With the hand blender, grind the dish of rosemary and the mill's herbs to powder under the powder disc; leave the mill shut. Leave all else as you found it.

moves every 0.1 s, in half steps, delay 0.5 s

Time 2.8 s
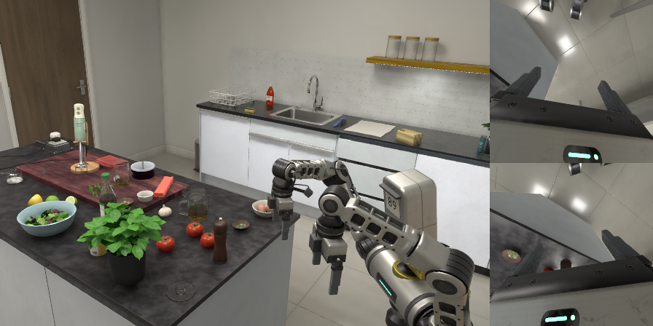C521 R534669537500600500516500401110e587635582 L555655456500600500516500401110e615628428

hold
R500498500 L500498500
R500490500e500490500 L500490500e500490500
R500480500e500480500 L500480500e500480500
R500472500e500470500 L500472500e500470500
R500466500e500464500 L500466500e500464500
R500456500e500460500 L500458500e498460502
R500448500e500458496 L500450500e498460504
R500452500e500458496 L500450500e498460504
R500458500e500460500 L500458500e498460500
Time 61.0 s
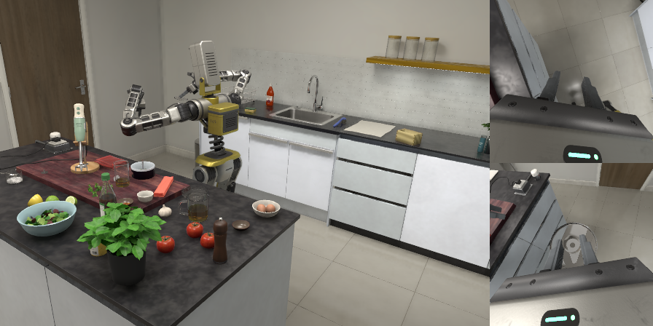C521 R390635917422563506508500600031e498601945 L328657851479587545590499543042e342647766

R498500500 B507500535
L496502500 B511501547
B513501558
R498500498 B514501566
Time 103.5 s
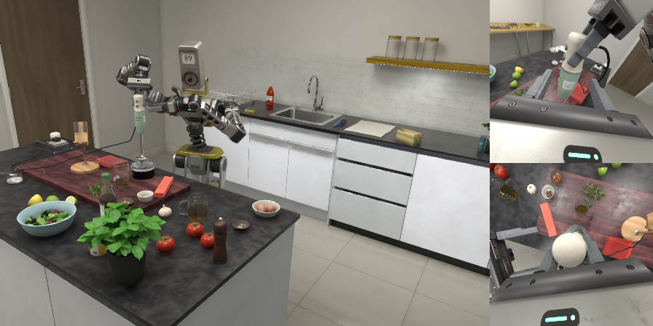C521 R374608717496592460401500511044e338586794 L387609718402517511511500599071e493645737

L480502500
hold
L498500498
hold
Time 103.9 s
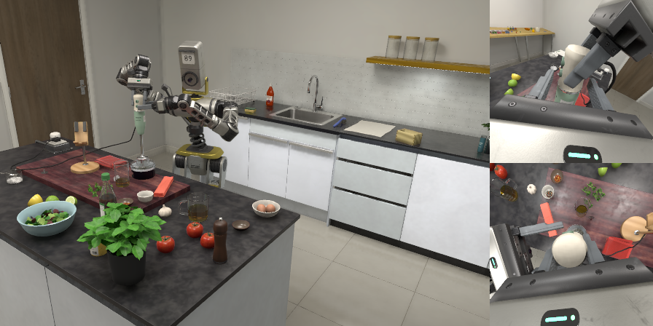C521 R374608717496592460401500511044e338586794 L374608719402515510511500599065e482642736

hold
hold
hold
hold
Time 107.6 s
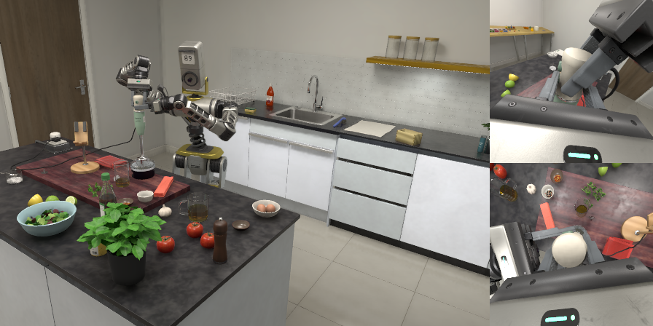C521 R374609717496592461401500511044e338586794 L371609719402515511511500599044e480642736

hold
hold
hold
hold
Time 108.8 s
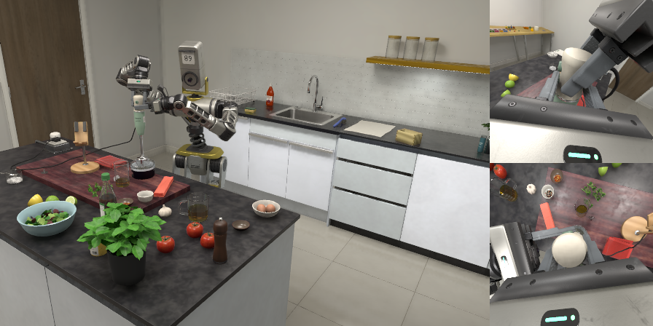C521 R374609717496592461401500511044e338586794 L371609719402515511511500599044e480642736

hold
hold
hold
hold
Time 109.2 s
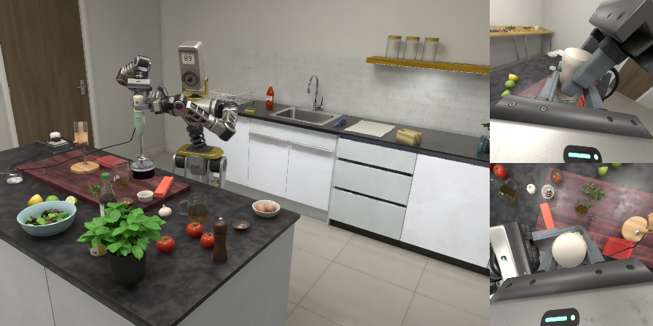C521 R374609717496592461401500511044e338586794 L371609719402515511511500599044e480642736

hold
hold
hold
hold
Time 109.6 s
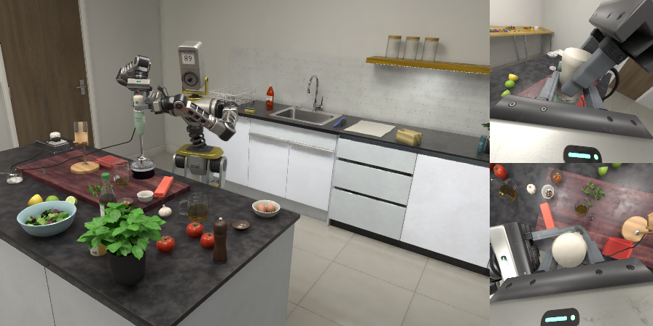C521 R374609717496592461401500511044e338586794 L371609719402515511511500599044e480642736

hold
hold
hold
hold
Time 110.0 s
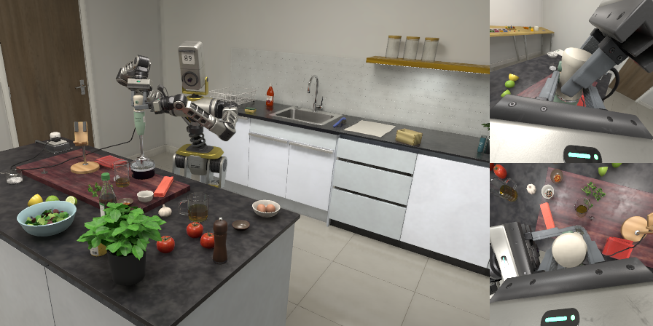C521 R374609717496592461401500511044e338586794 L371609719402515511511500599044e480642736

hold
hold
hold
hold
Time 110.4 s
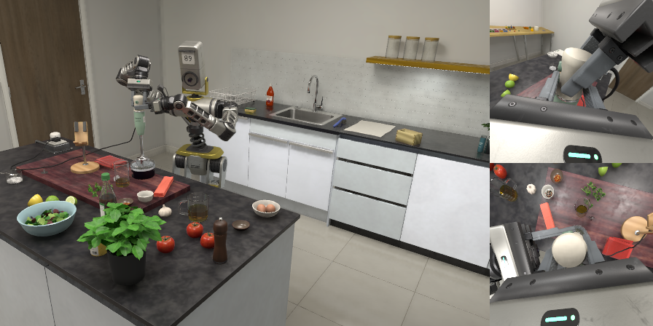C521 R374609717496592461401500511044e338586794 L371609719402515511511500599044e480642736

hold
hold
hold
hold
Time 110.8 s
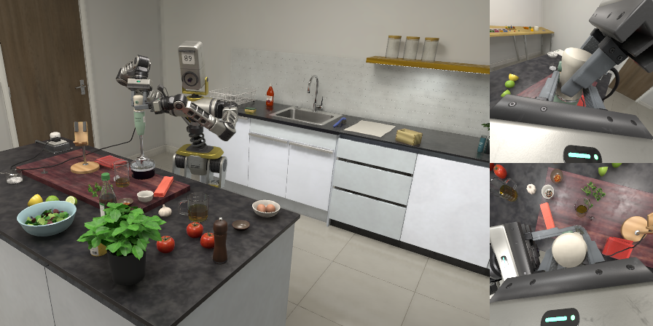C521 R374609717496592461401500511044e338586794 L371609719402515511511500599044e480642736

hold
hold
hold
hold
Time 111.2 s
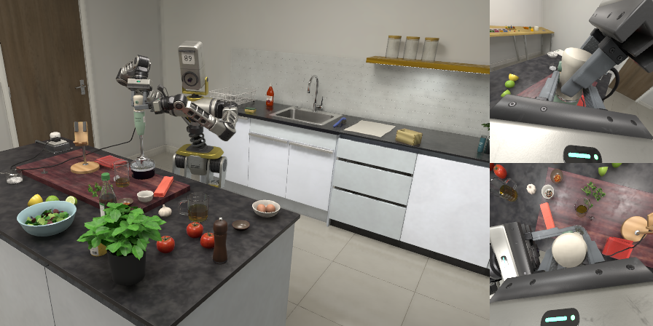C521 R374609717496592461401500511044e338586794 L371609719402515511511500599044e480642736

hold
hold
hold
hold
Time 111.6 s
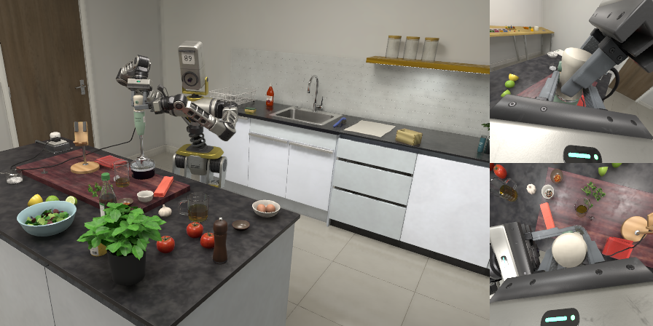C521 R374609717496592461401500511044e338586794 L371609719402515511511500599044e480642736

hold
hold
hold
hold
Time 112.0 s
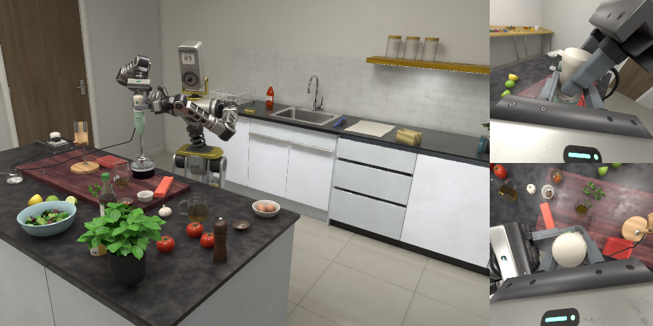C521 R374609717496592461401500511044e338586794 L371609719402515511511500599044e480642736

hold
hold
hold
hold
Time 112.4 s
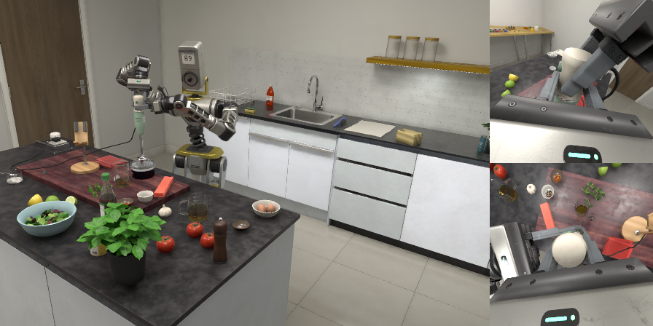C521 R374609717496592461401500511044e338586794 L371609719402515511511500599044e480642736

hold
hold
hold
hold
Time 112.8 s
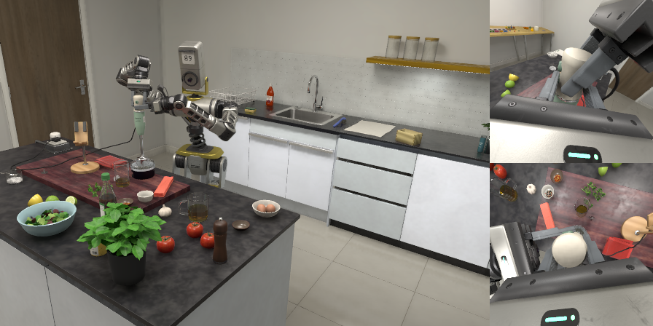C521 R374609717496592461401500511044e338586794 L371609719402515511511500599044e480642736

hold
hold
hold
hold
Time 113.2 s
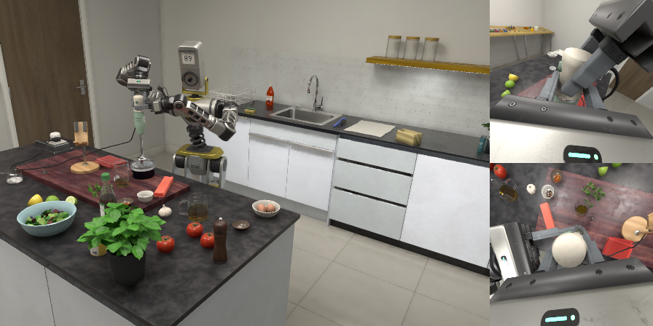C521 R374609717496592461401500511044e338586794 L371609719402515511511500599044e480642736

hold
hold
hold
hold
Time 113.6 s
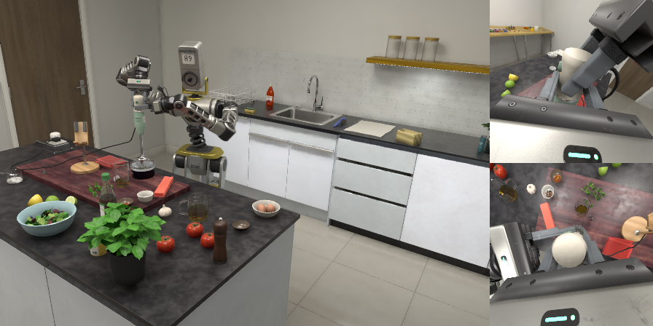C521 R374609717496592461401500511044e338586794 L371609719402515511511500599044e480642736

hold
hold
hold
hold
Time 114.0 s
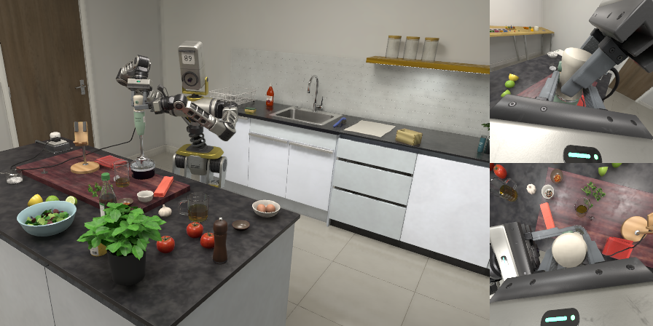C521 R374609717496592461401500511044e338586794 L371609719402515511511500599044e480642736

hold
hold
hold
hold
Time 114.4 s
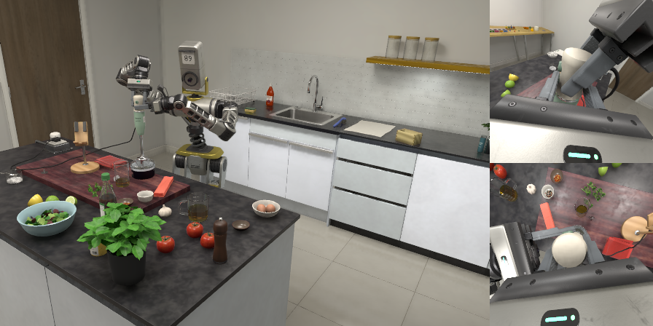C521 R374609717496592461401500511044e338586794 L371609719402515511511500599044e480642736

hold
hold
hold
hold
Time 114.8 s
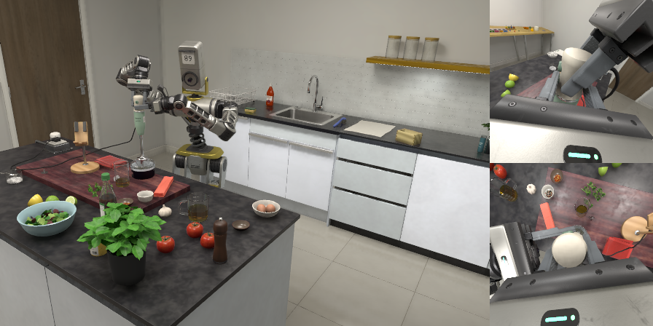C521 R374609717496592461401500511044e338586794 L371609719402515511511500599044e480642736

hold
hold
hold
hold
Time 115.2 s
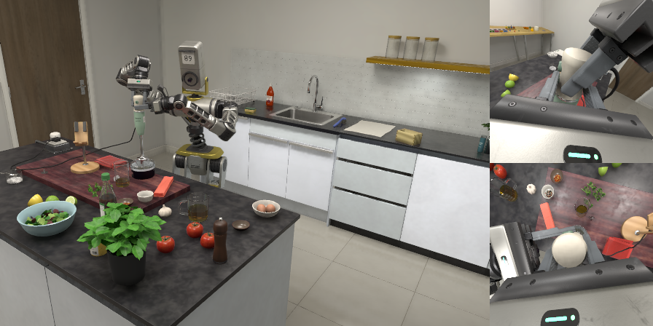C521 R374609717496592461401500511044e338586794 L371609719402515511511500599044e480642736

hold
hold
hold
hold
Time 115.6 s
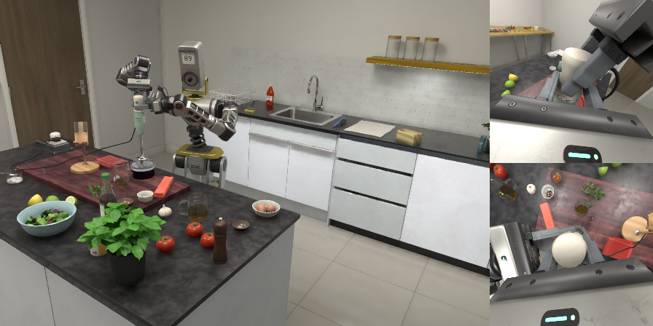C521 R374609717496592461401500511044e338586794 L371609719402515511511500599044e480642736

hold
hold
hold
hold
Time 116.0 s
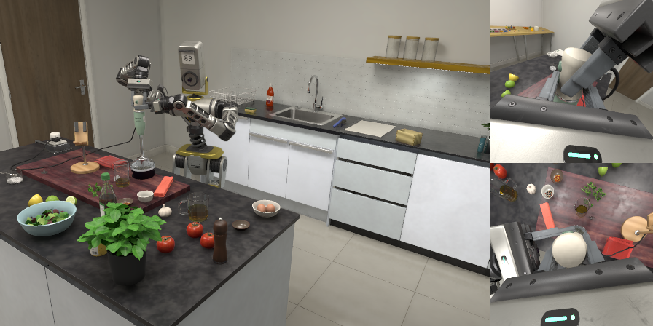C521 R374609717496592461401500511044e338586794 L371609719402515511511500599044e480642736

hold
hold
hold
hold
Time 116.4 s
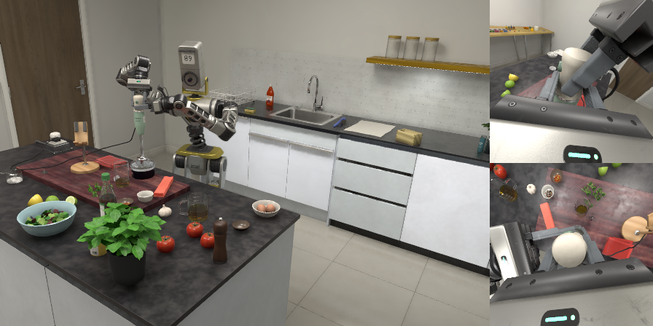C521 R374609717496592461401500511044e338586794 L371609719402515511511500599044e480642736

hold
hold
hold
hold
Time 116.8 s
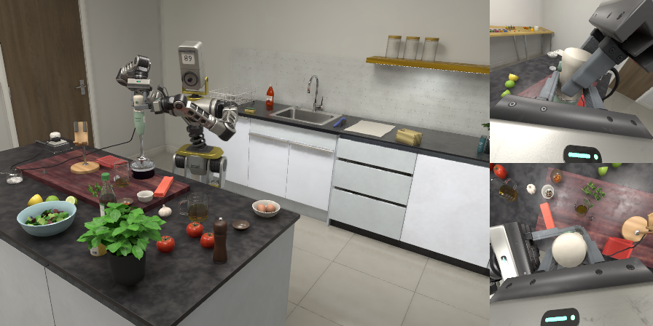C521 R374609717496592461401500511044e338586794 L371609719402515511511500599044e480642736

hold
hold
hold
hold
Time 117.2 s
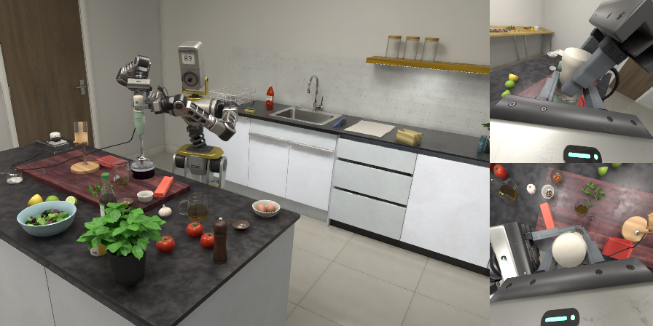C521 R374609717496592461401500511044e338586794 L371609719402515511511500599044e480642736

hold
hold
hold
hold
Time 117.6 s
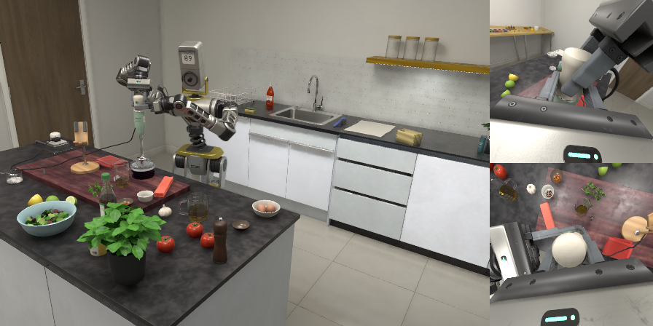C521 R374609717496592461401500511044e338586794 L371609719402515511511500599044e480642736

hold
hold
hold
hold
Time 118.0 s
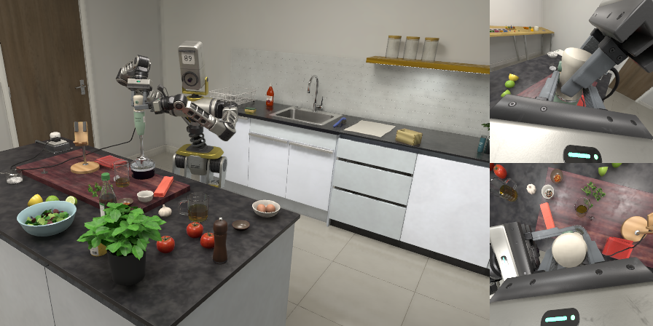C521 R374609717496592461401500511044e338586794 L371609719402515511511500599044e480642736

hold
hold
hold
hold
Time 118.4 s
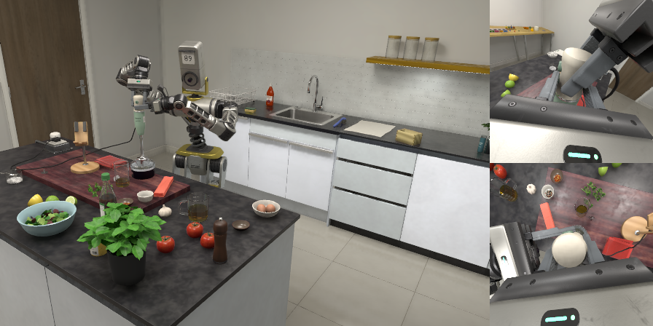C521 R374609717496592461401500511044e338586794 L371609719402515511511500599044e480642736

hold
hold
hold
hold
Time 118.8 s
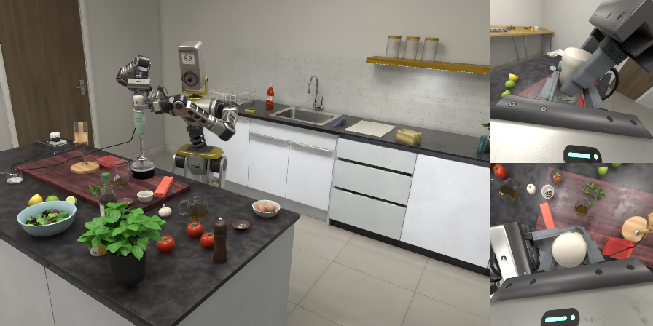C521 R374609717496592461401500511044e338586794 L371609719402515511511500599044e480642736

hold
hold
hold
hold
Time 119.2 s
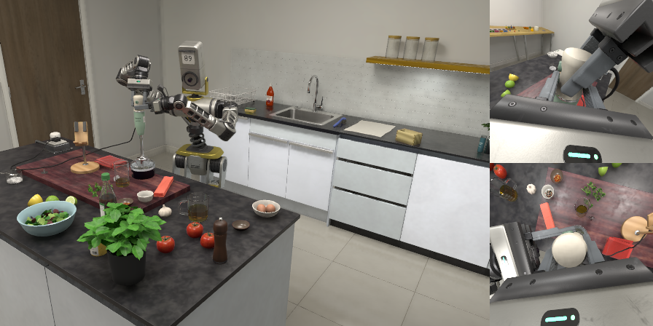C521 R374609717496592461401500511044e338586794 L371609719402515511511500599044e480642736

hold
hold
hold
hold
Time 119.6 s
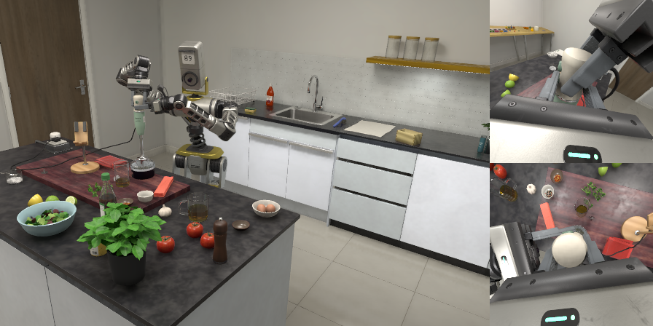C521 R374609717496592461401500511044e338586794 L371609719402515511511500599044e480642736

hold
hold
hold
hold
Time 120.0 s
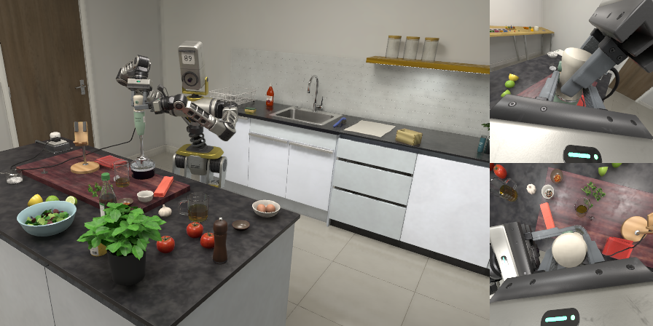C521 R374609717496592461401500511044e338586794 L371609719402515511511500599044e480642736

hold
hold
hold
hold
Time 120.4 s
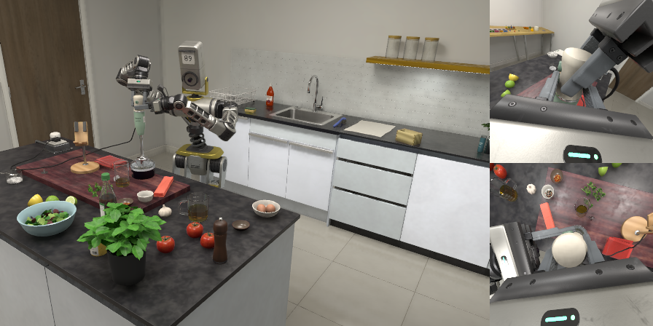C521 R374609717496592461401500511044e338586794 L371609719402515511511500599044e480642736

hold
hold
hold
hold
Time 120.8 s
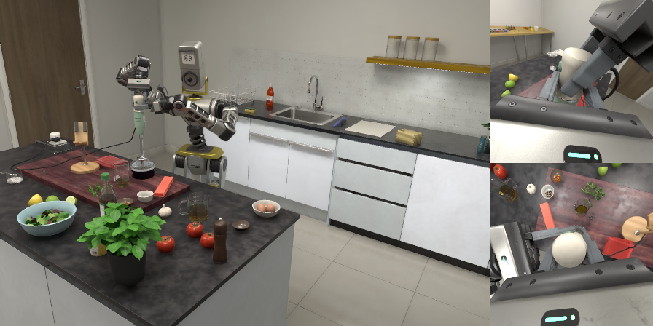C521 R374609717496592461401500511044e338586794 L371609719402515511511500599044e480642736

hold
hold
hold
hold
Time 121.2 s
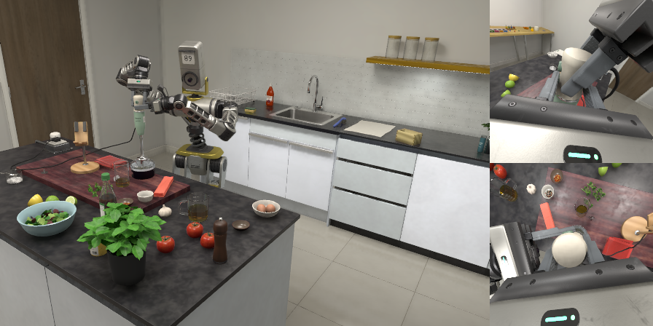C521 R374609717496592461401500511044e338586794 L371609719402515511511500599044e480642736

hold
hold
hold
hold
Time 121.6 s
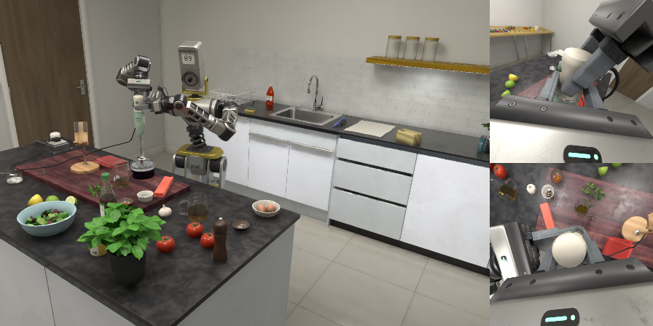C521 R374609717496592461401500511044e338586794 L371609719402515511511500599044e480642736

hold
hold
hold
hold
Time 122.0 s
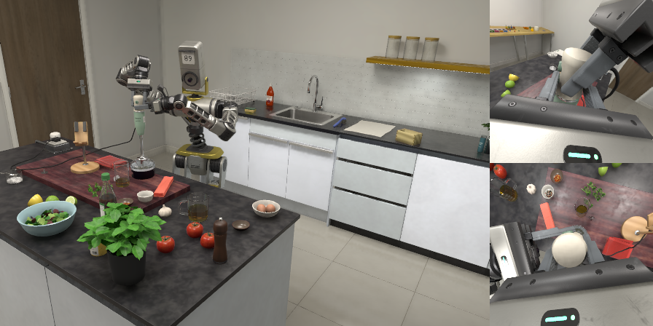C521 R374609717496592461401500511044e338586794 L371609719402515511511500599044e480642736

hold
hold
hold
hold
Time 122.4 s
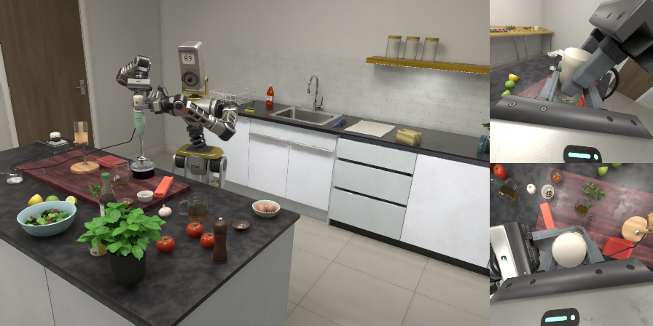C521 R374609717496592461401500511044e338586794 L371609719402515511511500599044e480642736

hold
hold
hold
hold
